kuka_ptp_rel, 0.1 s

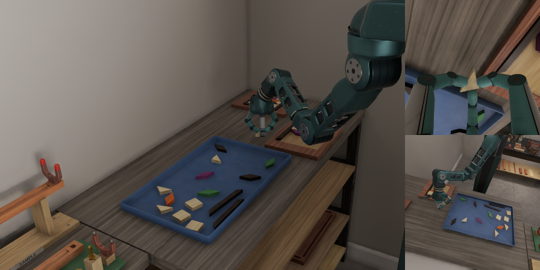R joints 36 35 83 22 -84 148, 529 -282 48, -1 -1 -100, -100 -1 1, 20, tips 0 -19 136, 15 9 136, -16 9 136. Torso joints 664. Base. Camera -191 1090 791, 53 -73 -43, -82 -57 -5

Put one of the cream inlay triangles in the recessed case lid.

PTP_REL {A1 2.82, A2 0.77, A3 -1.80, A4 1.47, A5 -0.14, A6 -2.75}
GRIP(17.9)
